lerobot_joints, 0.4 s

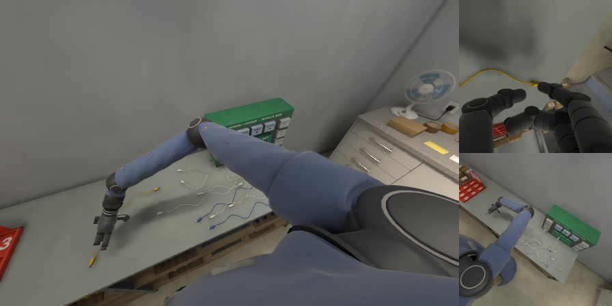R joints 73 -8 -113 75 -32 15 -5, 548 464 84, -34 57 -74, -93 -11 35, 0, tips 0 -28 170, 15 13 178, -15 -25 119. Torso joints 930. Base. Head -24 47. Camera 131 -32 925, 62 -27 -73, -40 -92 0
{"j1.pos": 73.1, "j2.pos": -7.7, "j3.pos": -113.3, "j4.pos": 74.6, "j5.pos": -32.2, "j6.pos": 14.9, "j7.pos": -5.2, "grip.pos": 0, "thumb_x.pos": 0.0, "thumb_y.pos": -28.5, "thumb_z.pos": 169.9, "index_x.pos": 15.2, "index_y.pos": 13.0, "index_z.pos": 178.1, "middle_x.pos": -15.2, "middle_y.pos": -25.4, "middle_z.pos": 119.2, "t1.pos": 929.8, "forward.pos": 0.0, "left.pos": 0.0, "turn_left.pos": 0.0, "pan.pos": -23.6, "tilt.pos": 46.9}

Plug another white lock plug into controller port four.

{"j1.pos": 72.5, "j2.pos": 5.0, "j3.pos": -110.4, "j4.pos": 87.4, "j5.pos": -28.9, "j6.pos": 2.0, "j7.pos": 4.0, "grip.pos": 0, "thumb_x.pos": 0.0, "thumb_y.pos": -28.4, "thumb_z.pos": 169.9, "index_x.pos": 15.2, "index_y.pos": 13.1, "index_z.pos": 178.4, "middle_x.pos": -15.2, "middle_y.pos": -25.4, "middle_z.pos": 119.4, "t1.pos": 931.1, "forward.pos": 0.0, "left.pos": 0.0, "turn_left.pos": 0.0, "pan.pos": -23.6, "tilt.pos": 46.9}
